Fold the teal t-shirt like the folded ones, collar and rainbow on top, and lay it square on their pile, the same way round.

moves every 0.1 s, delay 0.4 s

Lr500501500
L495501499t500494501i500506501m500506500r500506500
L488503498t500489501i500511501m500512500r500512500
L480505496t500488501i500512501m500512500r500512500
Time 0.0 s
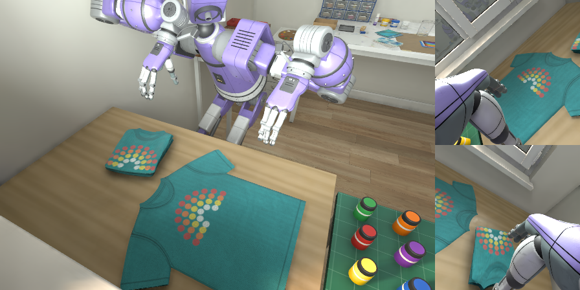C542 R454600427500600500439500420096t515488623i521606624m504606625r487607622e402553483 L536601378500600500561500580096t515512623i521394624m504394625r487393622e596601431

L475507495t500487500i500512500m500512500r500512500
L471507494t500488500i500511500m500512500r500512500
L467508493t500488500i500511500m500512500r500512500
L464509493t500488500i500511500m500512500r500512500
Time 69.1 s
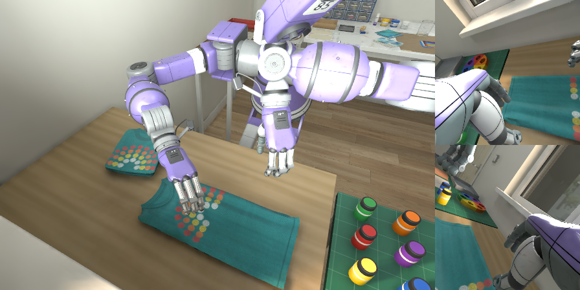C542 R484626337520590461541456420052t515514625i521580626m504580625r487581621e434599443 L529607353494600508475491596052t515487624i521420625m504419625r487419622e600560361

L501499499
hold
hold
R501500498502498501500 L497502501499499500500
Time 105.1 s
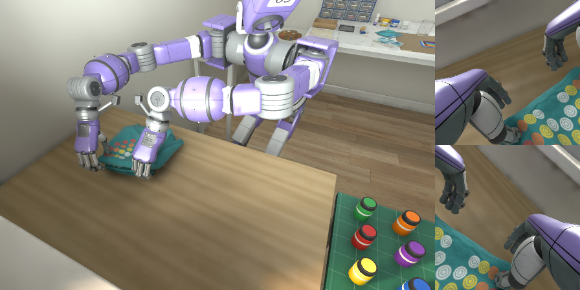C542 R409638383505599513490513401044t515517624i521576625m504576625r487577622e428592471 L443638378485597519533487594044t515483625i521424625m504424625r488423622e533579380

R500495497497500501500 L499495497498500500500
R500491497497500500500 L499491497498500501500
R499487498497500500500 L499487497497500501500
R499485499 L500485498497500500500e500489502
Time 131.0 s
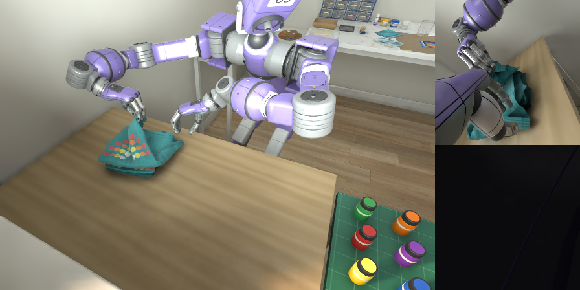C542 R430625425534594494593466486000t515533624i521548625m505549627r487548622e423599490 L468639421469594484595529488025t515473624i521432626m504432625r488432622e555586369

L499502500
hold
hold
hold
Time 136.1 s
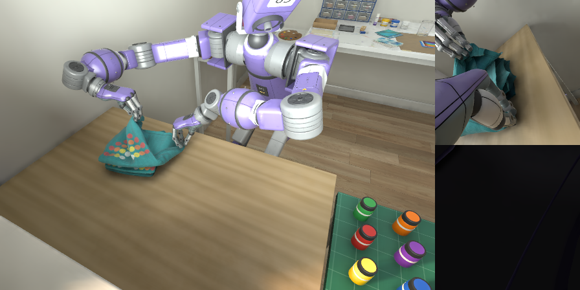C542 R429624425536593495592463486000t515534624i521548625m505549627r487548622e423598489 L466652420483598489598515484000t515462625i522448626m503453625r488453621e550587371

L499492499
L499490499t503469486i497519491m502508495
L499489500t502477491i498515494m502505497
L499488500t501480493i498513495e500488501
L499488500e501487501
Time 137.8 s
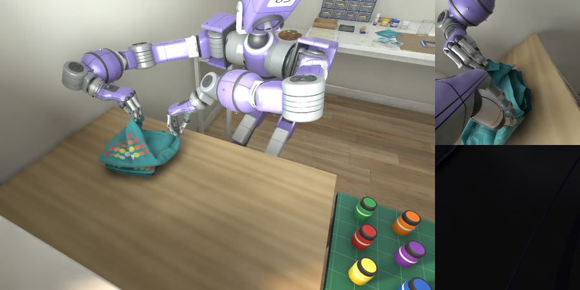C542 R429624425537593495592463486000t515534624i521548625m505549627r487548622e423598489 L463638421482597486598516485000t516462626i522448626m503452626r488453621e548576373

L499498501499500501500
L498495501
L496493502499500501500
L495493502499500501500
L495493503499500502500
L494493503499499503500
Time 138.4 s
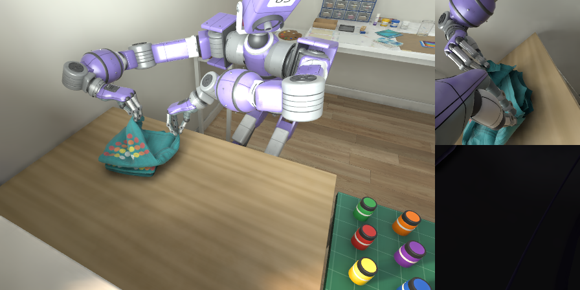C542 R429624425537593495592463486000t515534624i521548625m505549627r487548622e423598489 L462637421481597485597516485000t516462626i522448626m503452626r488453621e548576373

L493495503499499503500
L493497503499500503500
L492499503498500503500
L491501503498500504500
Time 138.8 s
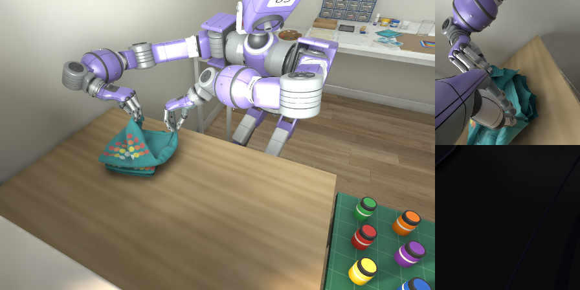C542 R429624425537593495592463486000t515534624i521548625m505549627r487548622e423598489 L460634422478596483597519485000t516462626i522448626m503452626r488453621e546574374

L490502503499499504500
L489503503499499504500e491504504
L489503504498500504500e491504504
L490503503498500504500
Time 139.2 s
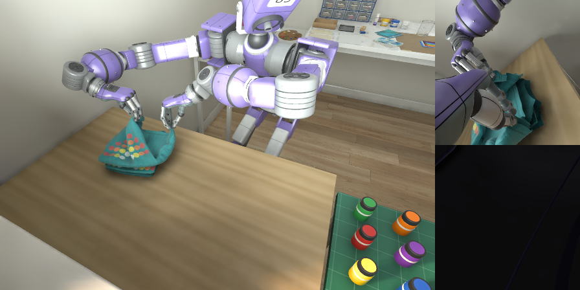C542 R429624425537593495592463486000t515534624i521548625m505549627r487548622e423598489 L456633423475595481596523485000t516462626i522448626m504452626r488453621e544575375

L491505502499499504500
L492505502498499504500
L493506502498499503500
L493506502498499502500
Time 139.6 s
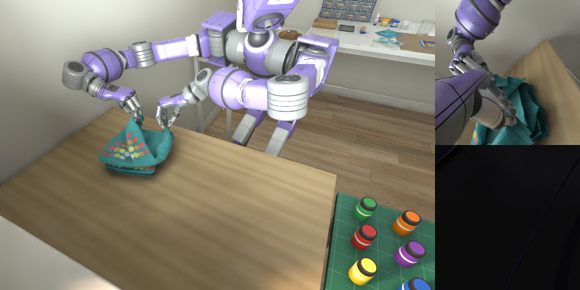C542 R429624425537593495592463486000t515534624i521548625m505549627r487548622e424597489 L452634424469593479595528484000t516462626i522448626m504452626r488453621e541577376

L493506501499500502500
L494506501499500502500
L496506501
L497505501499499501500
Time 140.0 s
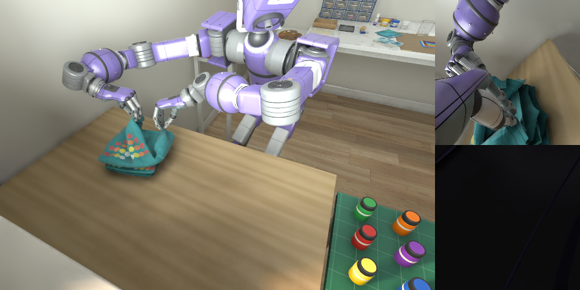C542 R429624425537593495592463486000t515534624i521548625m505549627r487548622e424597489 L448636425465591476594532485000t516462626i522448626m503452626r488453621e537582377

hold
hold
hold
hold
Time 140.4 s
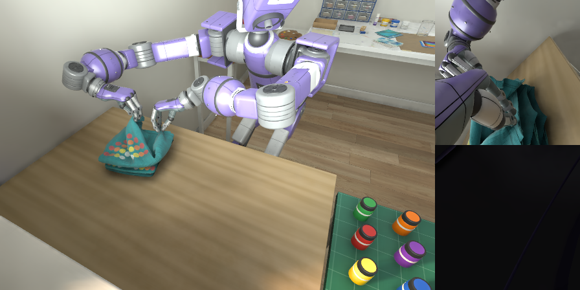C542 R429624425537593495592463486000t515534624i521548625m505549627r487548622e424597489 L445639425463589474593534485000t516462626i522448626m503452626r488453621e535586379

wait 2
L499501500t501482494i498511496m501504498r500498500
L498502500t500493497i499499500m500495499r499492501
L497502500t499506499i499489500m500486500r499480502
L498501501500501500500t499511499i499490499m500483500r500485501
L498501501t499513499i500485498m501486499r501491499
L498501501t500508500i500491499m500493500r501495499
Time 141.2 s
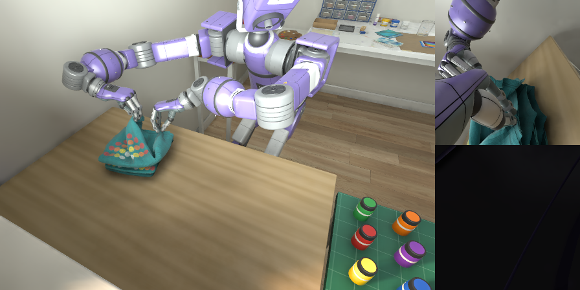C542 R429624425537593495592463486000t515534624i521548625m505549627r487548622e424597489 L445639425463589474593534486000t516462626i522448626m504452626r488453621e535586379

L498500502m500498500
L498500502
L498500501
L498499501500500499500
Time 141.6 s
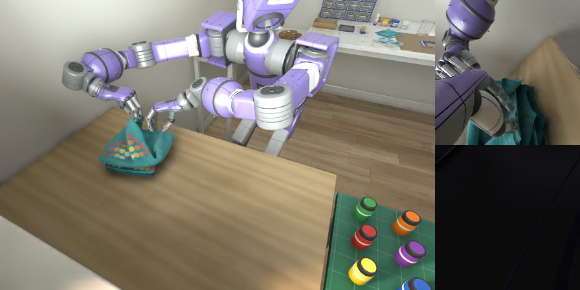C542 R429624425537593495592463486000t515534624i521548625m505549627r487548622e424597489 L444640426463589474593534485022t515472624i521436625m504434625r488436622e534587379

hold
L499499502
L500498502500500499500
L501496502
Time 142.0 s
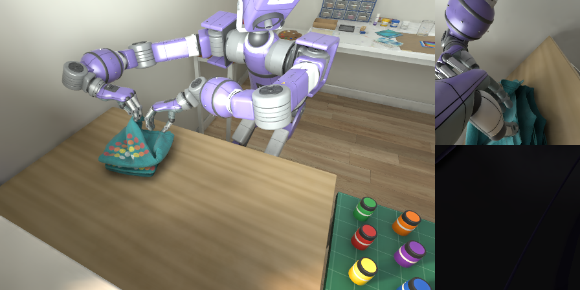C542 R429624425537593495592463486000t515534624i521548625m505549627r487548622e424597489 L443640426463589474593534485025t515474624i521433625m504433625r488433622e533587380

L502493503501500499500
L504491505
L505490506501501500500
L505489506502501499500
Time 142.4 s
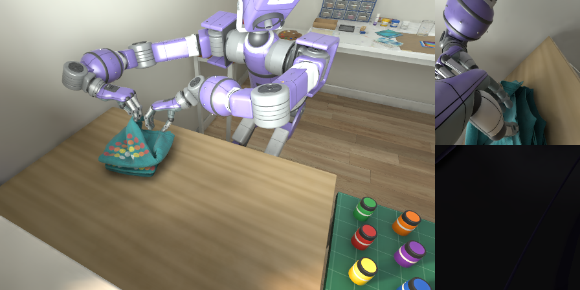C542 R429624425537593495592463486000t515534624i521548625m505549627r487548622e424597489 L443639427465590474593532485025t515474624i521433625m504433625r488433622e532585380

L505489505502500498500
L506489505502499498500e501487501
L509489503503498498500
L512488500503497497500
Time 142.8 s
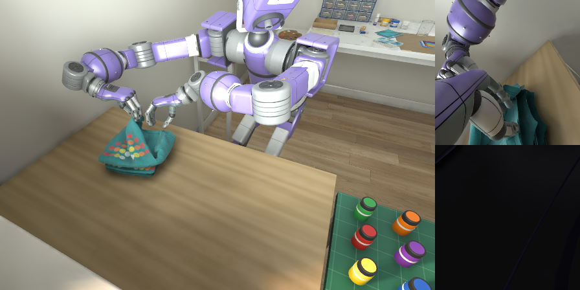C542 R429624425537593495592463486000t515534624i521548625m505549627r487548622e424597489 L445635429465591476593532484025t515474624i521433625m504433625r488433622e533582380

L516488497504496496500
L518488496504495496500
L519489495504493496500
L520490495505493496500
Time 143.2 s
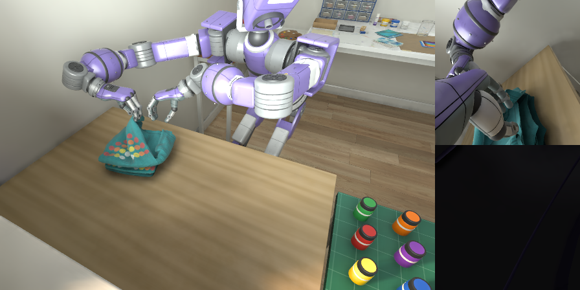C542 R429624425537593495592463486000t515534624i521548625m505549627r487548622e424597489 L448630431468593479595530488025t515474624i521433625m504433625r488433622e535578380

L520492494505493496500e513488496
L519494494504493496500e512489496
L518495494503492497500
L517495494504492497500
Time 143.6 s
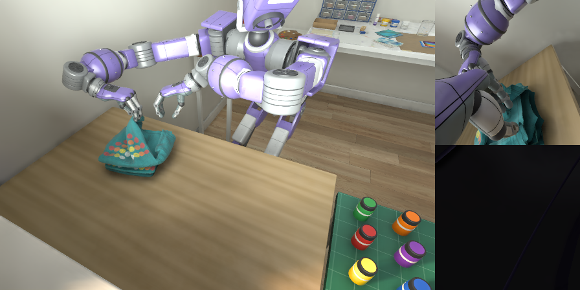C542 R429624425537593495592463486000t515534624i521548625m505549627r487548622e424597489 L455626430474595482597525496025t515474624i521433625m504433625r488433622e538575378

L518497494504492497500
L518497493504491498500
L518497493504490498500
L518498493504490498500
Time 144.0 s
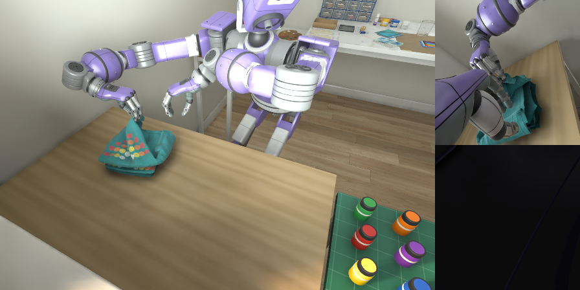C542 R429624425537593494592463486000t515534624i521548625m505549627r487548622e424597489 L464623427481597486598520508025t515474624i521433625m504433625r488433622e544571376

L519498493504490498500
L519499492504490498500e511496498
L518499492504490498500e511496498
L517500493503490499500e510498497
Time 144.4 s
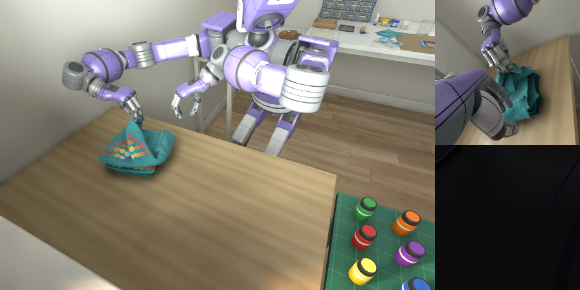C542 R429624425537593495592463486000t515534624i521548625m505549627r487548622e424597489 L472622425486598490596516523025t515474624i521433625m504433625r488433622e548570374

L510500496502494499500e505499499
Le502497500
hold
L500500500
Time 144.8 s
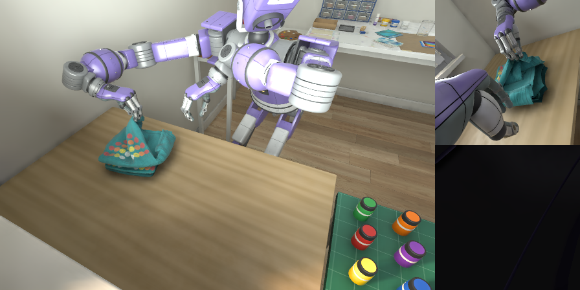C542 R429624425537593495592463486000t515534624i521548625m505549627r487548622e424597489 L482621421490599495591512540025t515474624i521433625m504433625r488433622e555569372

hold
hold
R502500500500500501500
R505501500500500503500
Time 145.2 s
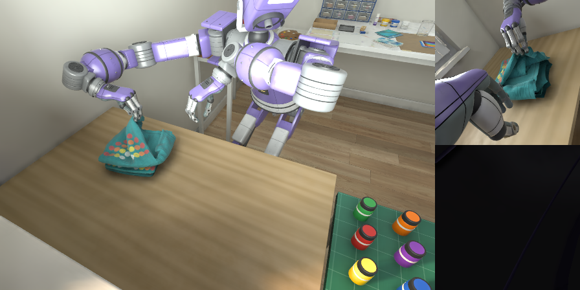C542 R429624425537593495592463486000t515534624i521548625m505549627r487548622e424597489 L483621420490599496590511543025t515474624i521433625m504433625r488433622e555568372

R507502501500500504500
R508502501501500504500
R509503501501501504500
R510503501500500505500
R510503501500500505500
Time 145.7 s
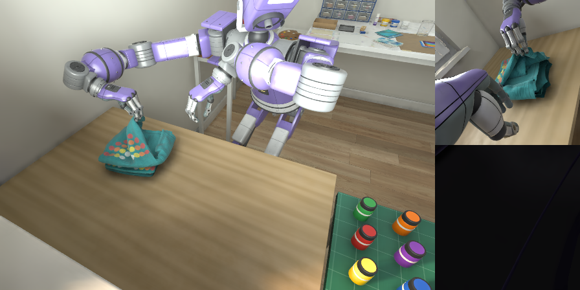C542 R430624425534594495593465486000t515534624i521548625m505549627r487548622e423597491 L483621420491599496590510543025t515474624i521433625m504433625r488433622e555568372

R511504500501500506500
R512505500501500506500
R512505500501500506500
R512505501501500506500
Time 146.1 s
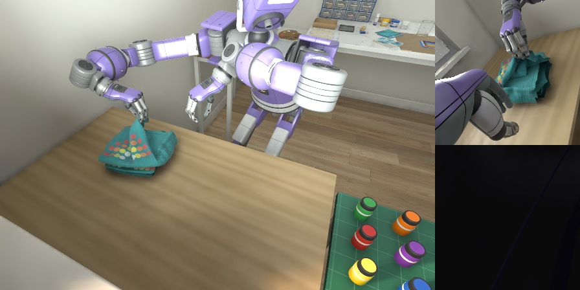C542 R434626425528596495595472485000t515533624i521548625m505549627r487548622e423597494 L483621420491599496590510543025t515474624i521433625m504433625r488433622e555568372

R512506501501500507500
R512507500501500508500
R512507500501500507500
R512507500501500507500
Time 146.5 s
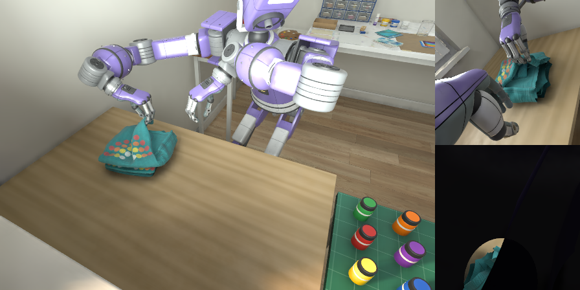C542 R438628425520598497597480485000t515533624i521548625m505549627r487548622e423597496 L483621420491599496590510543025t515474624i521433625m504433625r488433622e555568372

R511507500501500508500
R511507500501500508500
R511507500501500507500
R510507500501500507500
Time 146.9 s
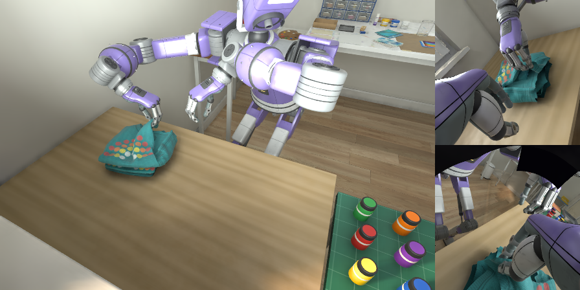C542 R443631426508600498599492485000t515533624i521548625m505549627r487547622e423597498 L483621420491599496590510543025t515474624i521433625m504433625r488433622e555568372

R510507500502500507500
R509506499502500507500e500496496
R508505499501500506500e500496496
R507505500501500506500e500498497
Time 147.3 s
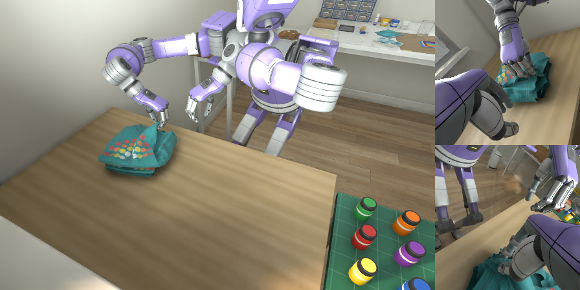C542 R447634426497600500599503485000t515533624i521548625m505549626r487547622e423596498 L483621420491599496590510543025t515474624i521433625m504433625r488433622e555568372

R507504500501500505500e500499496
R506504499500500504500e500498497
R505503499500500504500
R502501500
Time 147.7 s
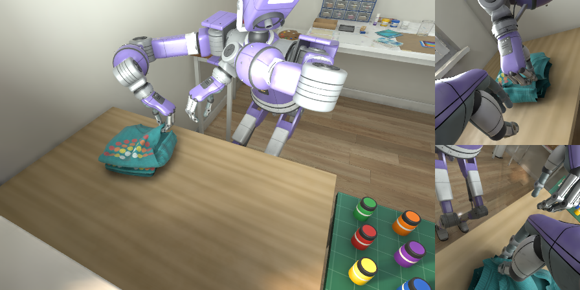C542 R451637426486599502598515485000t515533624i521548625m505549626r487547622e423595496 L483621420491599496590510543025t515474624i521433625m504433625r488433622e555569372

hold
hold
hold
hold
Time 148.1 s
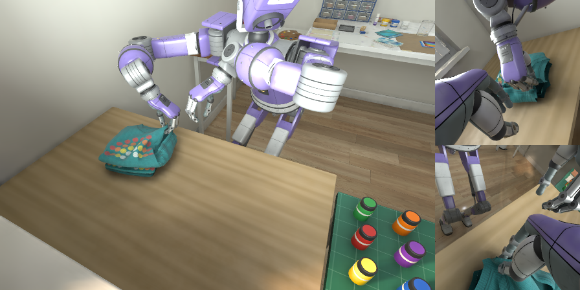C542 R453638425479598503597521485000t515533624i521548625m505549626r487547622e423594495 L483621420491599496590511543025t515474624i521433625m504433625r488433622e555569372

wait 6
R498498500500500498500
R496496500500501497500
R494494500500501496500
R493493500499501495500
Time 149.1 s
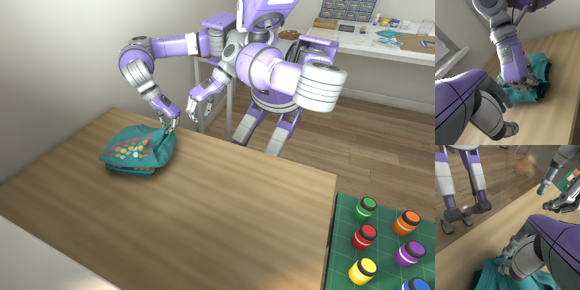C542 R453638426479598503597521485000t515533624i521548625m505549626r487547622e423594495 L483621420491599496590510543025t515474624i521433625m504433625r488433622e555569372

R492492500499501494500
R491492500499501494500
R490492499499501494500
R489491499499502494500
